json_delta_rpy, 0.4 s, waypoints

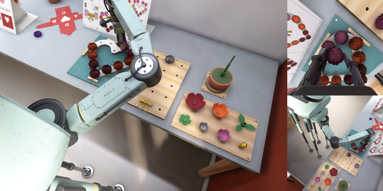R 753 74 921, 0 -1 -100, -82 -58 1, 49. Base. Camera 193 -352 1590, 43 23 -87, 46 -89 -1

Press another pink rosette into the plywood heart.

{"arm": {"position": {"x": 5.5, "y": 119.1, "z": -4.3}, "rotation": {"roll": 0.3, "pitch": -0.3, "yaw": 0.0}, "grip": 0.36}, "base": {"forward": -0.1, "left": -0.1, "turn_left": 0.0}}
